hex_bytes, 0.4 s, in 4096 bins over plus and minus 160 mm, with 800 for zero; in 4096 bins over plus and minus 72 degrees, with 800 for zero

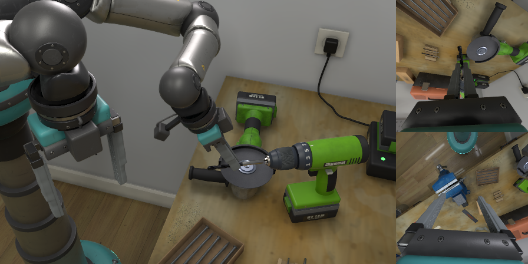R -139 453 363, 0 100 0, 81 0 59, 80. L 76 658 602, 45 89 7, -17 0 99, 7. Camera 859, 0 69 72, 100 -1 0

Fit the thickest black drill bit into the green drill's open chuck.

8008008008008008000007398018668037F7804FF2
